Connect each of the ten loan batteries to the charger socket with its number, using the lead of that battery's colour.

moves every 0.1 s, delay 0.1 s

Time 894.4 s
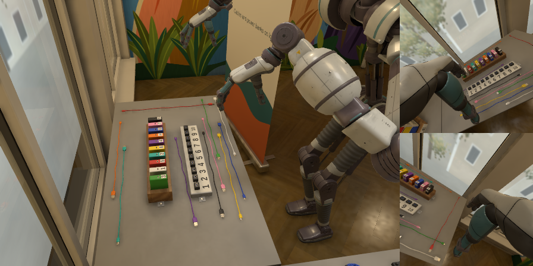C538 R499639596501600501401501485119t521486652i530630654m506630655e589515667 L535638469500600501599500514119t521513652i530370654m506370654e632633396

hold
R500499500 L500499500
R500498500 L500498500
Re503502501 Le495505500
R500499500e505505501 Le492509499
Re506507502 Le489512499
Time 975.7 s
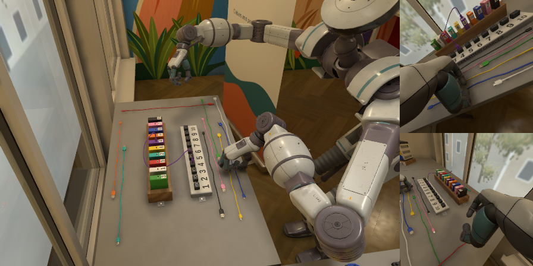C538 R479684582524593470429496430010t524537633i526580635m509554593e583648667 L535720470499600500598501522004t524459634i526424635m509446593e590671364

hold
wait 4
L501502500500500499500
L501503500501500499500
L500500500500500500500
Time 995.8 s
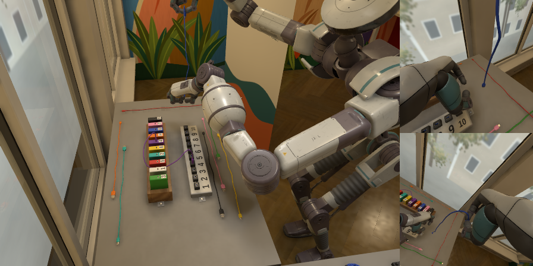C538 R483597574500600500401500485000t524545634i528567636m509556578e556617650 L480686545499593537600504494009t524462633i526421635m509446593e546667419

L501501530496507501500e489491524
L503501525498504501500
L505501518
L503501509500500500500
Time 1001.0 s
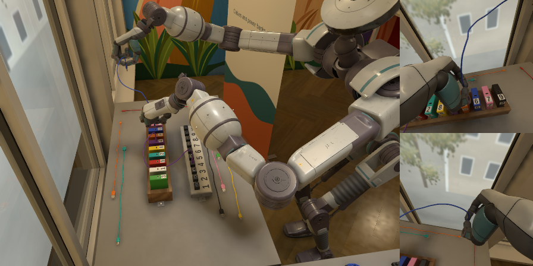C538 R420647554494593463400494502000t524545634i528567636m509556578e539644629 L454684499483593534595506531000t523453634i528433637m509444579e554664399

L498507513
L498507512
R500500500 L499508509
L500508505
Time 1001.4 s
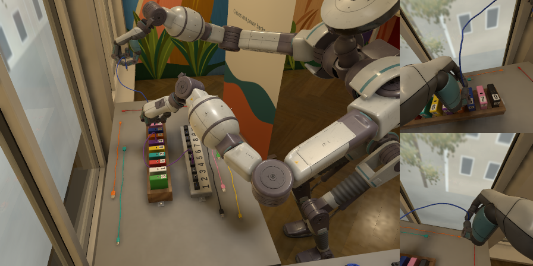C538 R419647555494593463400495502000t524545634i528567636m509556578e539644629 L453687505483593533595505532000t523453634i528433637m509444579e552666403

L500508502
L500508501
L500509501
L500508501
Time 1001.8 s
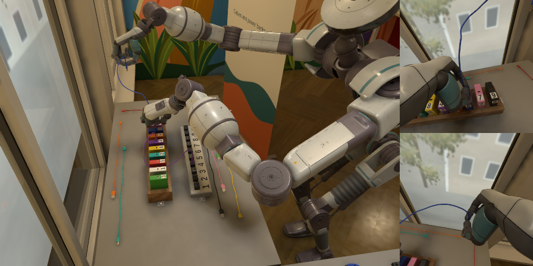C538 R420647554494593463400494502000t524545634i528567636m509556578e539644629 L453690506483593533595506532000t523453634i528433637m509444579e553668403

L500507500
L500506499
L500506499
hold
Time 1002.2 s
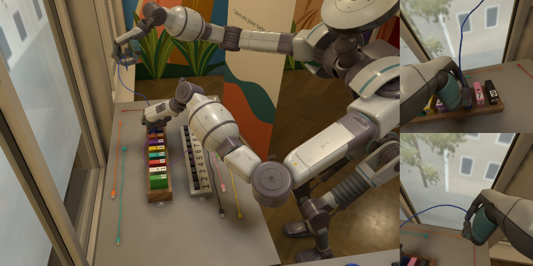C538 R420647555494593463400494502000t524545634i528567636m509556578e539644629 L453692506483593534595506532000t524453633i528433637m509444579e553669403

L499505500
hold
hold
hold
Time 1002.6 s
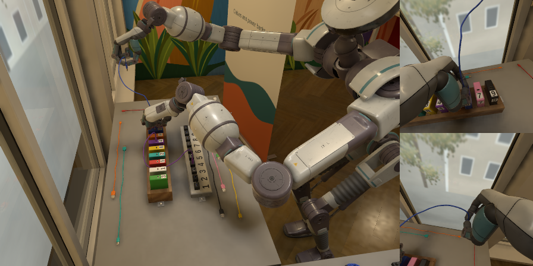C538 R420647555494593463400494502000t524545634i528567636m509556578e539644629 L453692506483593534595506532000t524453633i528433637m509444579e553669403

hold
L500506499
L500507499
hold
L499508500
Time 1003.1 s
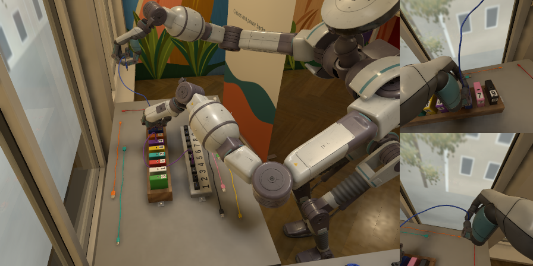C538 R420647555494593463400494502000t524545634i528567636m509556578e539644629 L453692506483593534595506532000t524453633i528433637m509444579e553670403

hold
hold
hold
L499500500
L499498500
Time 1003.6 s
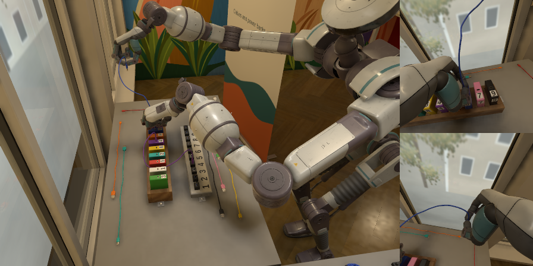C538 R420647555494593463400494502000t524545634i528567636m509556578e539644629 L453692506483593534595506532000t523453634i528433637m509444579e553669403

L500498499
L501499498
hold
hold
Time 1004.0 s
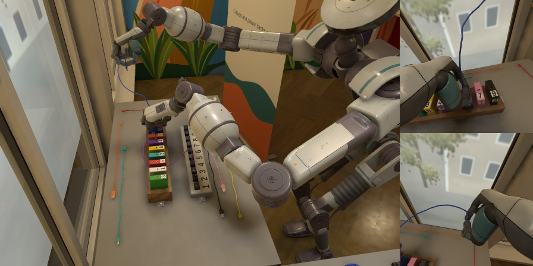C538 R420647555494593463400494502000t524545634i528567636m509556578e539644629 L453692505483593533595506532000t523453634i528433637m509444579e553669403

hold
hold
L500502500
L500504500
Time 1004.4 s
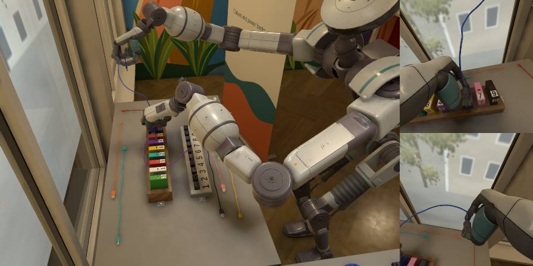C538 R420647555494593463400494502000t524545634i528567636m509556578e539644629 L453692505483593533595506532000t523453634i528433637m509444579e553669403

L500506500
L500508500
L500508500
hold
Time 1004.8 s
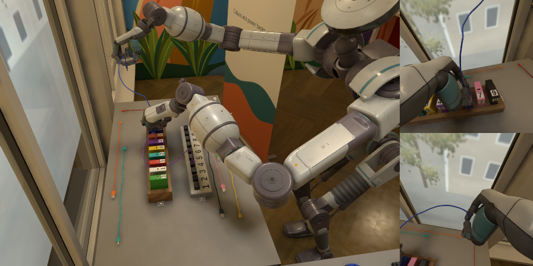C538 R420647555494593463400494502000t524545634i528567636m509556578e539644629 L453693505483593533595506532000t523453633i528433637m509444579e554670403

L500507500
hold
L500508500
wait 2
L500509500
L500510500t505474484i506525481
L500512500
L500512500
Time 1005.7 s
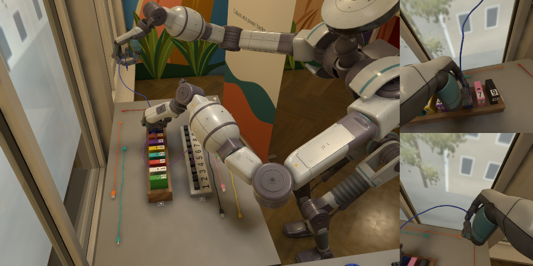C538 R420647555494593463400494502000t524545634i528567636m509556578e539644629 L453694505483593533595506532000t523453633i527433637m509444579e554671403

L500510500
hold
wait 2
L499505500t505475485i506525482
L500502500t503484490i503515488m500501504
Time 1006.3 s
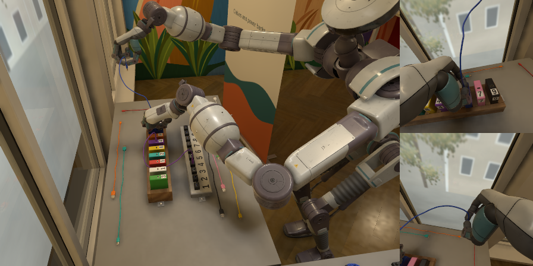C538 R420647555494593463400494502000t524545634i528567636m509556578e539644629 L453694505483593533595506532000t523453633i527433637m509444579e554671403

L500502500t501498497i500499496m500500507
Lt501507500i499490499m500503511
Lt500508501i498489500m500501510
L500498499t500509502i498489501m500500507
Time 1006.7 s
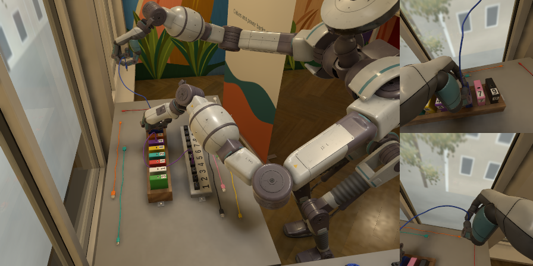C538 R420647555494593463400494502000t524545634i528567636m509556578e539644629 L453694505483593533595506532001t524458633i527425635m509447590e554671403

L500487495t500504501i499496501
R502501498 L501475490t500501500i499500500
R512503490 L503464485i500502500e499480487
R525507481 L505457481t500499500e500476484
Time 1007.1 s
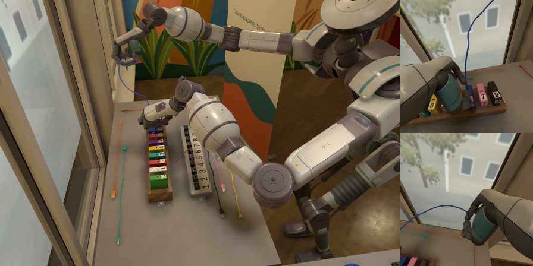C538 R421648553494593463400495502000t524545634i528567636m509556578e539645630 L454686502483593533595506532007t524462633i526422636m509446593e554667400

R535510474 L506454475e502477482
R540511471 L508459470e506480478
R541512468 L510469462e513485472
R541511467 L512477455e519489467
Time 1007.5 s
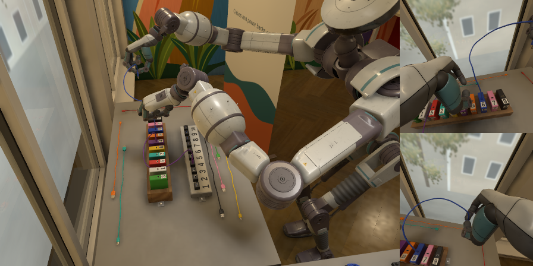C538 R437652541493593463400494502000t524545634i528567636m509556578e543649635 L457668489483593533595506532006t524461633i526422635m509446593e557658391

R541512467 L513486451e525493464
R542513467 L514491450e528495464
R542511467 L514493449e530496465
R542512468 L514496449e531497466
